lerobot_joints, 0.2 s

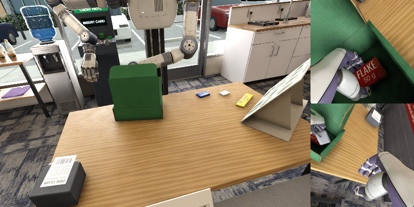R joints 66 93 -113 136 16 -44 77, 324 -349 175, -9 0 -100, 100 0 -9, 29, tips 15 25 124, 21 69 125, 4 69 126, -12 69 121, -27 71 109. L joints 35 -4 -88 72 -1 -76 88, 436 -137 21, 0 0 -100, -100 0 0, 51, tips 15 -14 124, 21 -79 125, 4 -79 126, -12 -79 122, -28 -75 109. Torso joints 865. Base. Camera 1212 26 528, -85 -4 -53, -1 100 -7
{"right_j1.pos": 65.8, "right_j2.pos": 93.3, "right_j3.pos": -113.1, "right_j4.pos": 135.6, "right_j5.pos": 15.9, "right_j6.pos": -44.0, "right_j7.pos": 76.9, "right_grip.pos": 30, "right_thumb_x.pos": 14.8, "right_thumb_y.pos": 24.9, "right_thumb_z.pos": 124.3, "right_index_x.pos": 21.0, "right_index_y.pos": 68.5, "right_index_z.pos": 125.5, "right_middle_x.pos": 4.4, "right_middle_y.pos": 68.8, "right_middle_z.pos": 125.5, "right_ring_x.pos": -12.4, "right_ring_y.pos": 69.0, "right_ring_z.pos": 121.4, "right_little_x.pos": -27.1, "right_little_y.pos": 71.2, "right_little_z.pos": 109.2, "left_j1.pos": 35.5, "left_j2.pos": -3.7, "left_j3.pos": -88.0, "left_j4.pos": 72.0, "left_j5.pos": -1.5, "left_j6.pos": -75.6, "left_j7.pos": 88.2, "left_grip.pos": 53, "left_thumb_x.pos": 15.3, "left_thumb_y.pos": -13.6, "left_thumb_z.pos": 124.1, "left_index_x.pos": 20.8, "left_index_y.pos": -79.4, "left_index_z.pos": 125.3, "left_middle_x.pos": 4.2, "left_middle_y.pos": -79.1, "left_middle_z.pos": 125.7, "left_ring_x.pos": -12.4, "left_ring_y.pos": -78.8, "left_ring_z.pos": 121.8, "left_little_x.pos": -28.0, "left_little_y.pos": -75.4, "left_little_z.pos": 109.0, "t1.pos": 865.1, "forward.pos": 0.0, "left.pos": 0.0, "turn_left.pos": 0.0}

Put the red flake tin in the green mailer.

{"right_j1.pos": 65.8, "right_j2.pos": 93.3, "right_j3.pos": -113.1, "right_j4.pos": 135.6, "right_j5.pos": 16.0, "right_j6.pos": -44.0, "right_j7.pos": 76.9, "right_grip.pos": 30, "right_thumb_x.pos": 14.8, "right_thumb_y.pos": 24.8, "right_thumb_z.pos": 124.9, "right_index_x.pos": 21.0, "right_index_y.pos": 69.2, "right_index_z.pos": 125.6, "right_middle_x.pos": 4.5, "right_middle_y.pos": 68.8, "right_middle_z.pos": 125.5, "right_ring_x.pos": -12.4, "right_ring_y.pos": 69.6, "right_ring_z.pos": 121.4, "right_little_x.pos": -27.2, "right_little_y.pos": 71.1, "right_little_z.pos": 109.2, "left_j1.pos": 35.4, "left_j2.pos": -3.8, "left_j3.pos": -88.0, "left_j4.pos": 71.7, "left_j5.pos": -1.6, "left_j6.pos": -75.3, "left_j7.pos": 88.3, "left_grip.pos": 38, "left_thumb_x.pos": 15.3, "left_thumb_y.pos": -15.1, "left_thumb_z.pos": 124.1, "left_index_x.pos": 20.8, "left_index_y.pos": -78.9, "left_index_z.pos": 125.3, "left_middle_x.pos": 4.1, "left_middle_y.pos": -79.1, "left_middle_z.pos": 125.7, "left_ring_x.pos": -12.4, "left_ring_y.pos": -78.8, "left_ring_z.pos": 121.8, "left_little_x.pos": -27.9, "left_little_y.pos": -75.3, "left_little_z.pos": 109.0, "t1.pos": 865.1, "forward.pos": 0.0, "left.pos": -0.2, "turn_left.pos": 0.0}
